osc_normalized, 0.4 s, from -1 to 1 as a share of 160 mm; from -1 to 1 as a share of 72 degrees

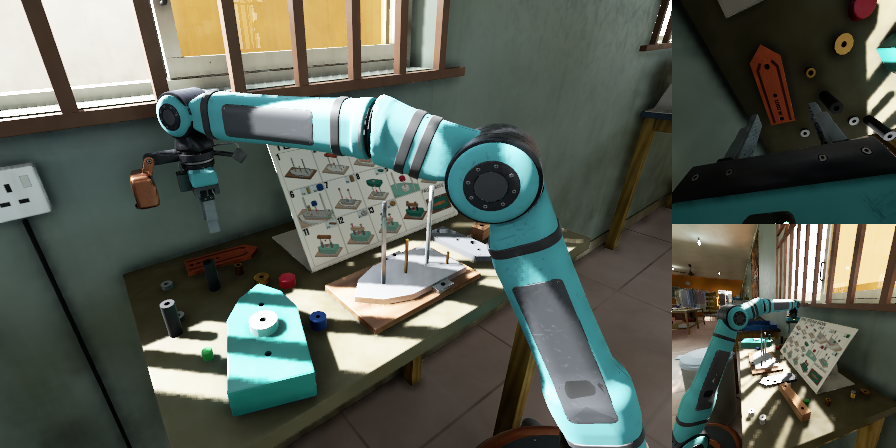R 669 531 114, -1 0 -100, -100 -3 1, 67. Camera -101 584 448, 82 -37 -44, -43 -90 -5

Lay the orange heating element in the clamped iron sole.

[0.073, 0.011, -0.185, 0.000, 0.000, 0.000, -0.22]
